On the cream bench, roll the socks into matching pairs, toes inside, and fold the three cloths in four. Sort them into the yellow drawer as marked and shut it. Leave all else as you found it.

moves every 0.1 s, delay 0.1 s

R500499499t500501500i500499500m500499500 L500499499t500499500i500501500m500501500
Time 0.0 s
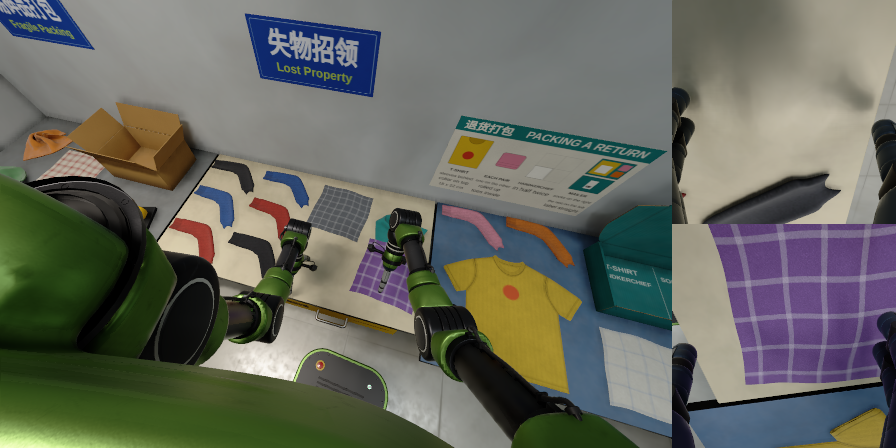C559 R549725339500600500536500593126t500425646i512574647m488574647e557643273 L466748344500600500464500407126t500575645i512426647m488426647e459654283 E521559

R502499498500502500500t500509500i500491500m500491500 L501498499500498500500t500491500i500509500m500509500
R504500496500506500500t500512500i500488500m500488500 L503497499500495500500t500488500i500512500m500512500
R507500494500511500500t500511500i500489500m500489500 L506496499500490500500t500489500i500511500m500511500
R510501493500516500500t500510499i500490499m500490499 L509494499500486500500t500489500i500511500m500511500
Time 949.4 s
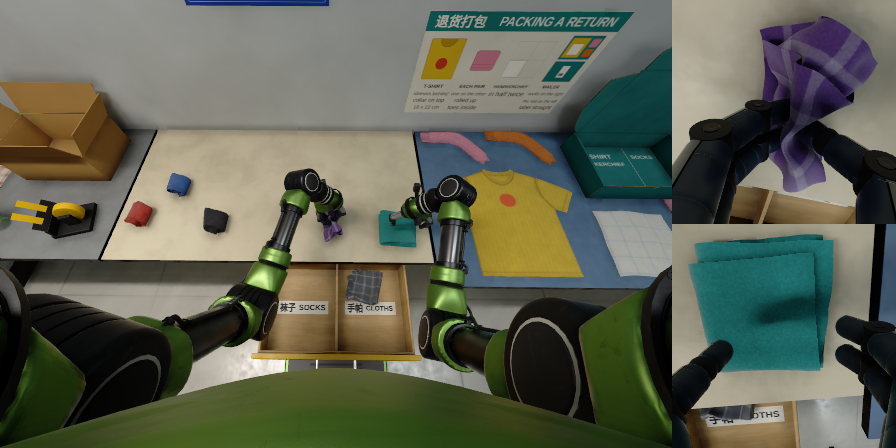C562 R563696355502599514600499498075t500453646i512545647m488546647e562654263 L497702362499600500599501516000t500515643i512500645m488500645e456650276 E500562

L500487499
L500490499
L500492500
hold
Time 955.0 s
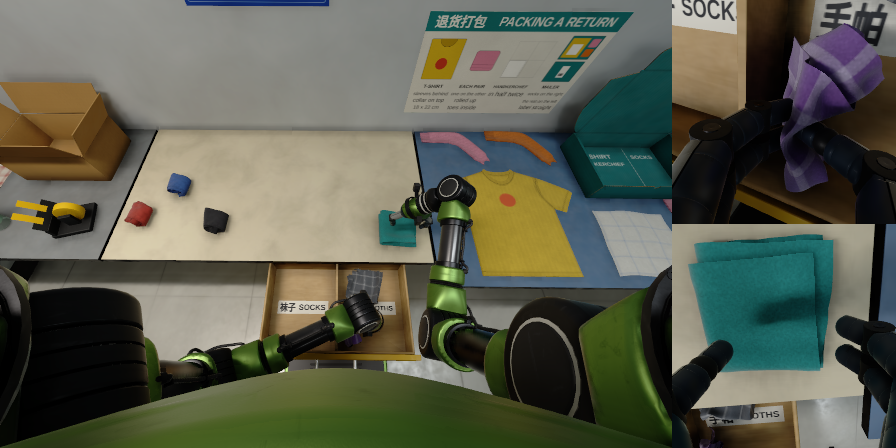C562 R563696355502599514600499498075t500453646i512545647m488546647e562654264 L514725278464593500593536500000t500515643i512500645m488500646e440655244 E500562

L513509499500500496500
L514510499500500495500
L514511499500500493500
L513512500500500492500
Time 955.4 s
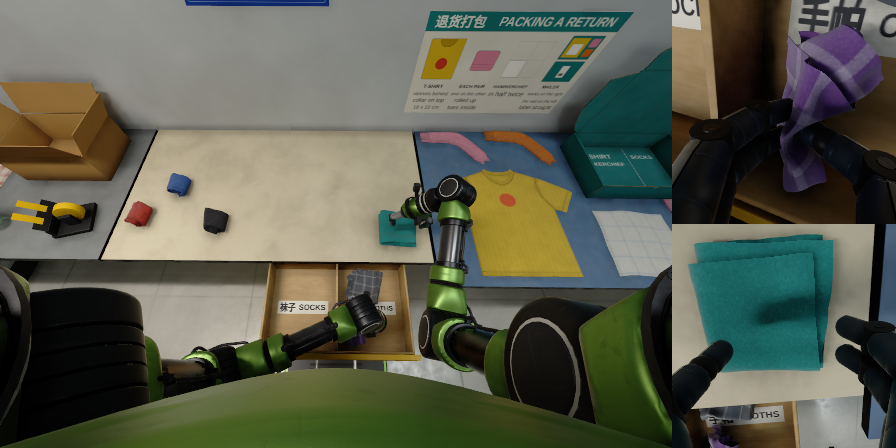C562 R563696355502599514600499498075t500453646i512545647m488546647e562654264 L518729278468595500595532499000t500515643i512500645m488500646e441655244 E500562

L513512500500500491500
L512512500500500491500
L511512499500500491500
L510511499500500491500
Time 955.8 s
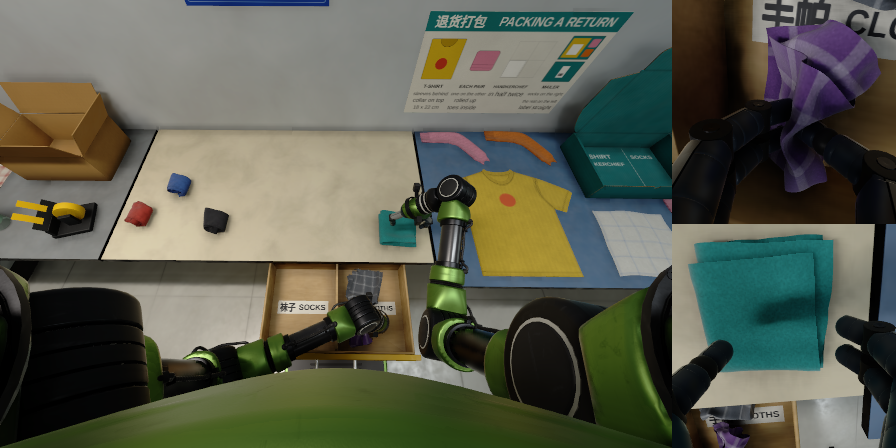C562 R563696355502599514600499498075t500453646i512545647m488546647e562654264 L523733278478597500597522499000t500515643i512500645m488500646e442655245 E500562

L509510499500500491500
L507509499501500491500
L504509499501500492500
L501509499500500492500
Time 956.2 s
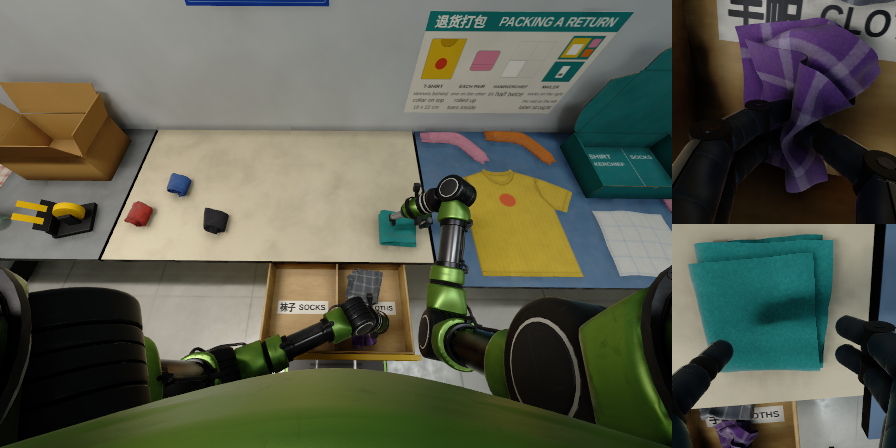C562 R563696355502599514600499498075t500453646i512545647m488546647e562654264 L527737278488599500599512499000t500515643i512500645m488500646e441655244 E500562

L499508500500500493500
L496507500500500494500
L496506499500500495500
L495506499
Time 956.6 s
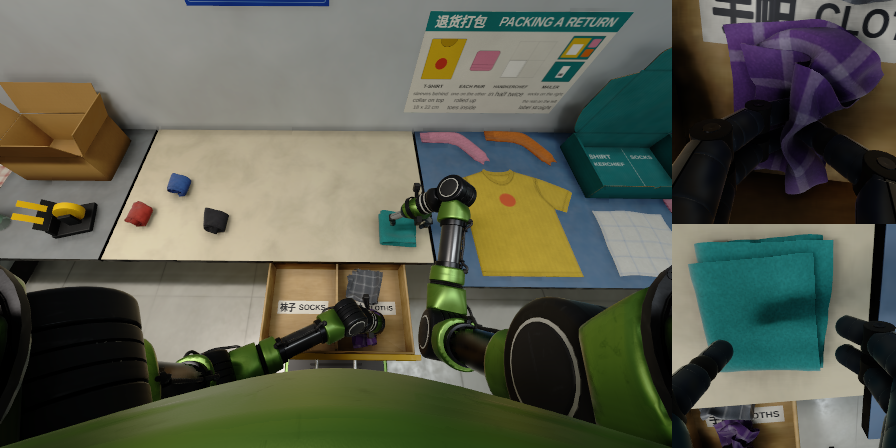C562 R563696355502599514600499498075t500453646i512545647m488546647e562654264 L527740278496600500600504499000t500515643i512500645m488500646e439655243 E500562

L496505499500500498500
L497503499
hold
hold
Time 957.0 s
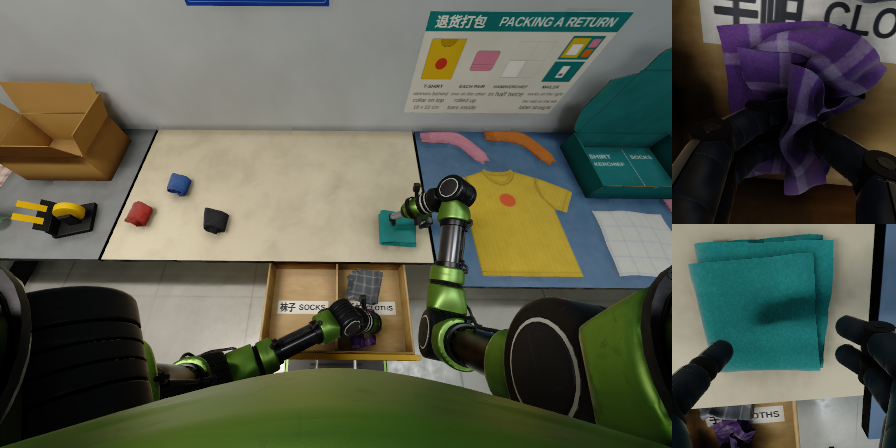C562 R563696355502599514600499498075t500453646i512545647m488546647e562654264 L526741278498600500600502499000t500515643i512500645m488500646e437655242 E500562

hold
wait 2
L500502499t500493498i500504498m500505497
L500503499t500507501i500485502m500486502
Lt500523502i500464502m500464502
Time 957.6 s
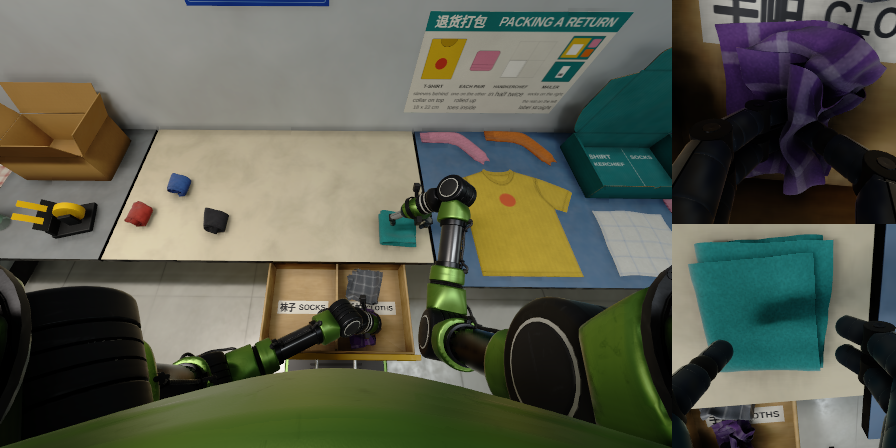C562 R563696355502599514600498498075t500453646i512545647m488546647e562654264 L526742278498600500600502499000t500515644i512500645m488500646e437655242 E500562

Lt500529502i500459501m500459501
L498501499t500529501i500462500m500461500
Li500471498m500469497
Lt500505500i500480498m500477497
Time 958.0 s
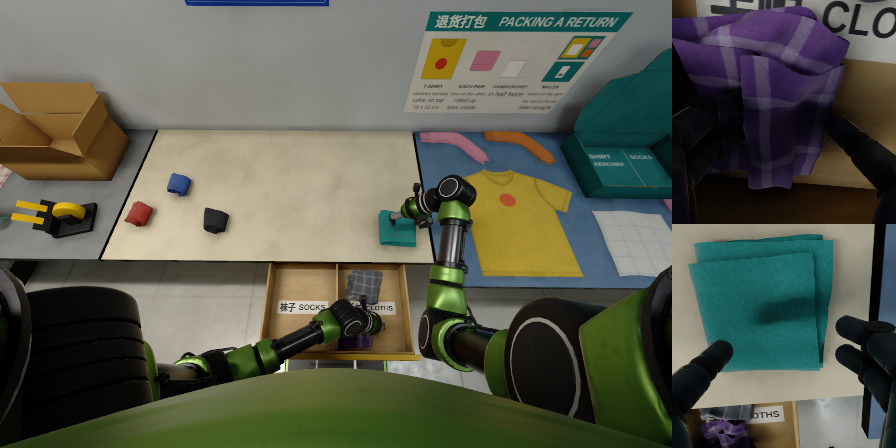C562 R563696355502599514600499498075t500453646i512545647m488546647e562654264 L526742278498600500600502499065t500543646i512460647m488462647e437655242 E500562

Lt500499500i500487498m500485497
Lt500497500i500497499m500499500
Lt500496500i500507501m500509502
Li500511502m500512503
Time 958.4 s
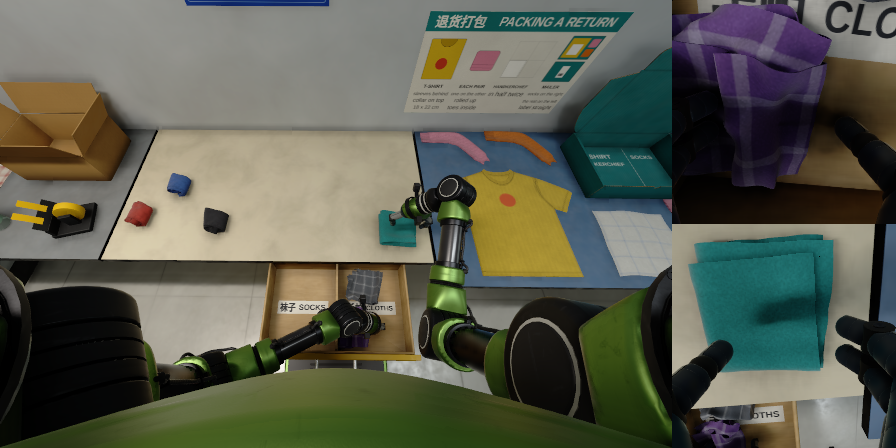C562 R563696355502599514600498498075t500453646i512545647m488546647e562654264 L525742278498600500600502499083t500546645i512446645m488446644e437655242 E500562

L499500499t500497500m500509502
Li500506501m500506501
Li500505500
Lt500501500i500504500m500504500
L500500500m500504500
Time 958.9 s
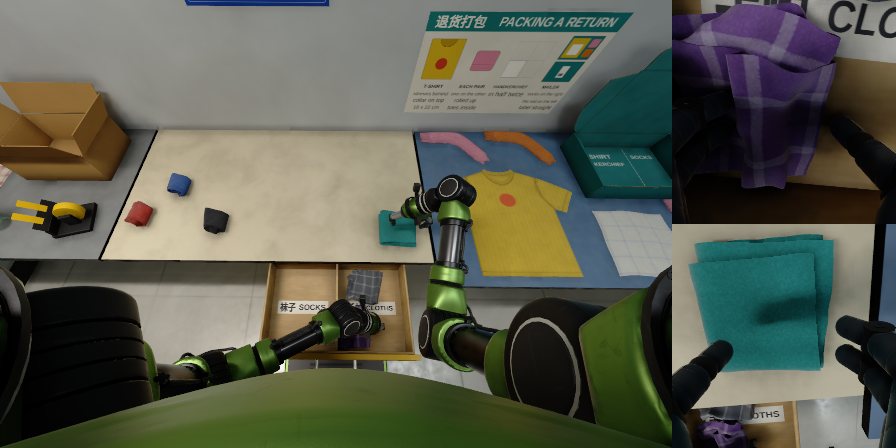C562 R563696355502599514600498498075t500453646i512545647m488546647e562654264 L525742278498600500600502499070t500543645i512456646m488455647e437655242 E500562

Lm500504500
hold
hold
L500500499i500502501
Li500501501
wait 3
L499501499m500500501
hold
Lm500499500
Li500499500
hold
Lm500498500
hold
Li500499500m500498500
Lm500498500
L500500500m500498500
L500499499500500497500i500499500m500498500
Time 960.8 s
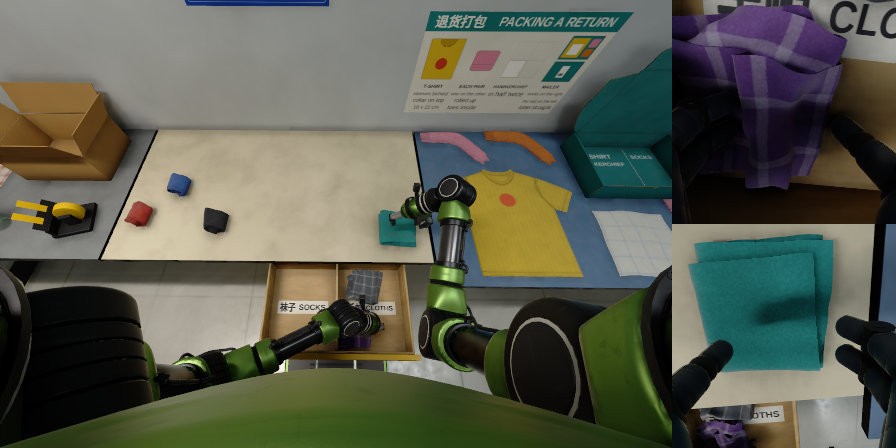C562 R563696355502599514600499498075t500453646i512545647m488546647e562654264 L525742278498600500600502499069t500544645i512458647m488458647e437655242 E500562

L500498499500500493500i500498500
L501497499500500490500
L501496500500500489500
L501496499500500488500
